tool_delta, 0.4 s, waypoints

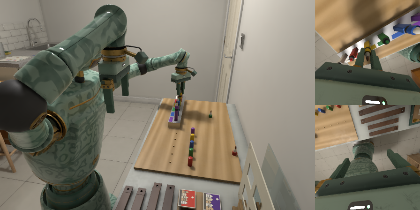R -117 249 555, 0 100 0, -20 0 -98, 110. L 133 459 1123, 0 100 -1, -81 0 -58, 18. Base. Camera 590, 0 43 90, 100 1 0

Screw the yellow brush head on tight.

R500500500 L500500500500499520494 B500500500
